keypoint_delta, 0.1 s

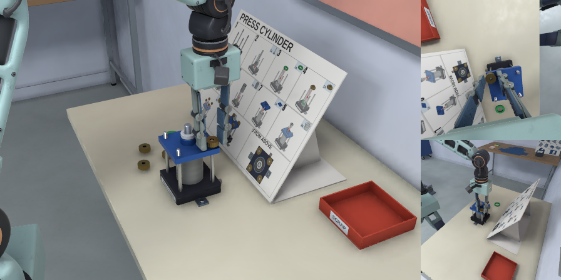R -4 535 859, 0 100 0, -88 0 -48, 34. Base. Camera 1474, -1 54 84, 100 1 0

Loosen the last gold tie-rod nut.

R500500500473500475527500525 B500500500
